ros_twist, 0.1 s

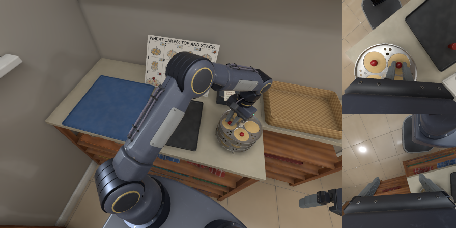R 243 -315 266, 0 0 -100, 0 100 0, 110. L 511 -31 141, -15 8 -99, 48 88 0, 18. Base. Head 27 54. Camera 37 32 740, 52 27 -81, 45 -89 0

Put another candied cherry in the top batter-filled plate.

right_twist: {linear: {x: 0.000, y: 0.000, z: 0.000}, angular: {x: 0.00, y: 0.00, z: 0.00}}
right_gripper: {position: 0.110}
left_twist: {linear: {x: 0.002, y: 0.001, z: -0.005}, angular: {x: 0.00, y: 0.00, z: 0.00}}
left_gripper: {position: 0.033}
cmd_vel: {linear: {x: 0.000, y: 0.000}, angular: {z: 0.00}}
head: {pan: 0.00, tilt: 0.00}
